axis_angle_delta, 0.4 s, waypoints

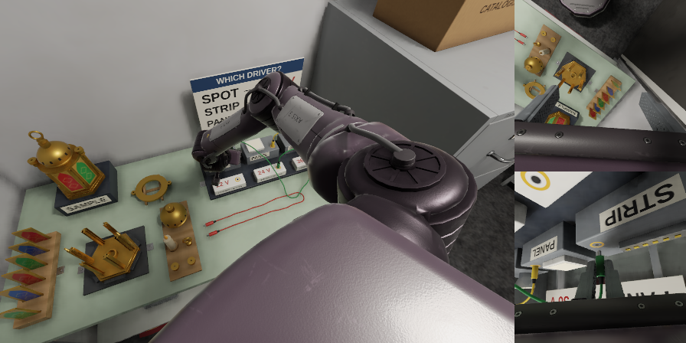R 581 -476 104, 36 -68 -64, 88 47 0, 11. L 471 182 536, 0 0 -100, 0 100 0, 110. Base. Head -50 53. Camera 105 -58 816, 38 -46 -80, -77 -64 0

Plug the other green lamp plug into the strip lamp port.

right position: -0.2 -0.1 0.0; gripper: 0.0
left position: 0.0 0.0 0.0; rotation: -0.54 -0.84 0.01 0.1
base: 0.0 0.0 0.0
